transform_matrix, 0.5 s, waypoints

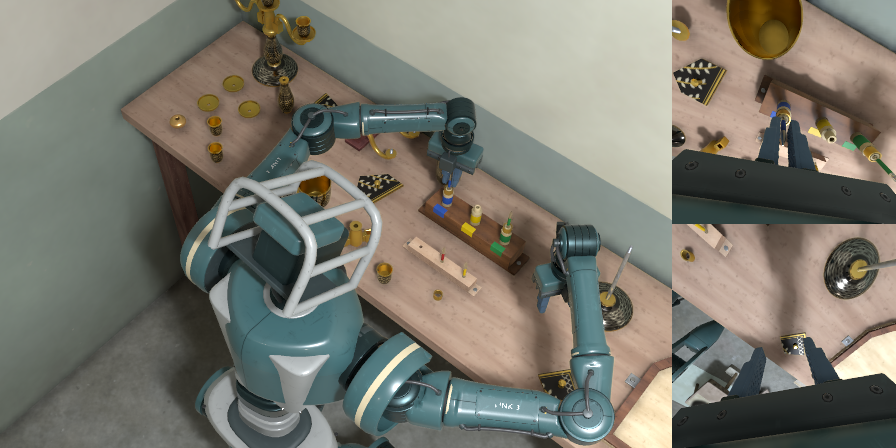R 431 -309 1081, 0 0 -100, 83 -56 0, 49. L 571 59 1026, 1 1 -100, 22 -98 -1, 11. Base. Camera -473 -605 2559, 41 41 -81, 68 -73 -2
right matrix: 0.557 0.831 0.003 0.431 0.831 -0.557 -0.004 -0.309 -0.002 0.005 -1.000 1.081; gripper: 0.049
left matrix: 0.976 0.219 0.005 0.571 0.219 -0.976 0.010 0.059 0.007 -0.009 -1.000 1.026; gripper: 0.011
base: 0.000 0.000 0.000

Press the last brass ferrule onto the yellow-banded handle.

right matrix: 0.557 0.831 0.003 0.432 0.831 -0.557 -0.004 -0.309 -0.002 0.005 -1.000 1.082
left matrix: 0.976 0.219 0.007 0.570 0.219 -0.976 0.007 0.059 0.008 -0.006 -1.000 1.036; gripper: 0.034
